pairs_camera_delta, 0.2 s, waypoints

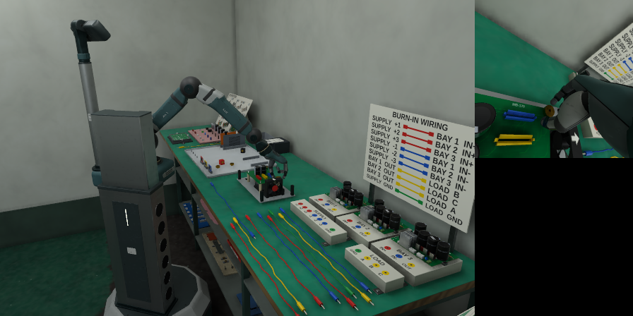R 197 87 1694, 4 94 35, 99 0 -11, 19, tips 15 23 125, 16 71 126, 6 44 74. Base. Camera 1527, -3 -94 -33

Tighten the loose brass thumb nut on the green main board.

position x=+0 y=-1 z=+1 rotation rx=-8.9 ry=-11.2 rz=-4.0 grip=-1 thumb thumb_x=+0 thumb_y=-1 thumb_z=+0 index index_x=+0 index_y=+0 index_z=+0 middle middle_x=+0 middle_y=-1 middle_z=+0 | base forward=+0 left=+0 turn_left=+0.0
